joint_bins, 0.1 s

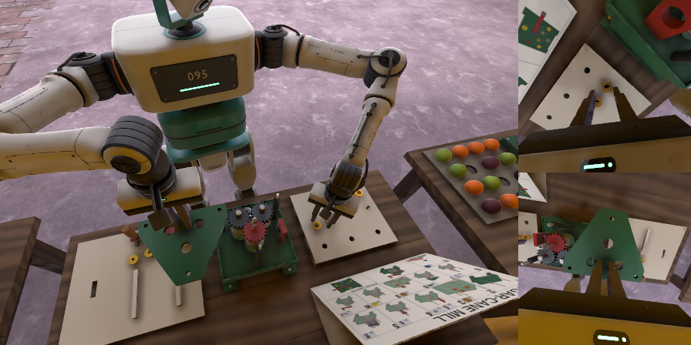R joints 102 33 -86 101 -77 99 -105, 435 -125 272, -1 0 -100, -10 -100 0, 12. L joints 96 48 -119 97 90 -66 3, 467 270 54, 0 1 -100, -72 -69 -1, 42. Torso joints 385. Base. Camera 688 -46 760, -54 22 -81, 35 94 2

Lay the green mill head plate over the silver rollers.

131 113 130 118 131 130 133 0 128 128 128 128 128 128 128 83 127 128 128 128
